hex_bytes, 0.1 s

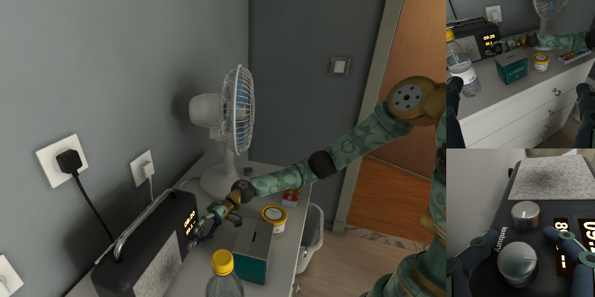R -81 465 417, -67 18 -72, -12 -98 -13, 34, tips 0 -23 97, 0 22 97. L 253 275 169, -58 24 78, 81 9 58, 83, tips 0 50 96, 0 -49 97. Camera 521, -2 48 88, 100 5 0

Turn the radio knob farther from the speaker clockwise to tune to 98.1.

7E77F87BE8A080E78F959800800800800800800800800800800800800000800800800800800800
